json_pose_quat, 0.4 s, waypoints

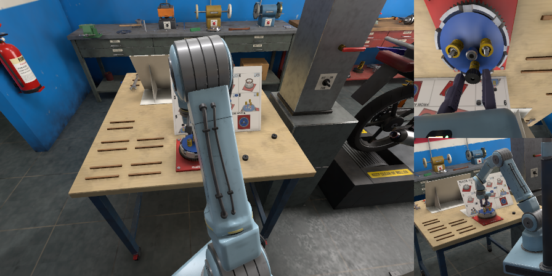R 508 -206 107, 0 -1 -100, 42 91 0, 34. Head -40 42. Camera 4 131 611, 57 -48 -67, -64 -76 0
{"arm": {"position": [0.508, -0.206, 0.107], "rotation": [0.002, 0.215, 0.977, -0.003], "gripper": 0.034}, "head": [-0.700, 0.732]}

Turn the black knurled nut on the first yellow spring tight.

{"arm": {"position": [0.494, -0.207, 0.108], "rotation": [0.003, -0.235, 0.972, -0.001]}, "head": [-0.697, 0.733]}
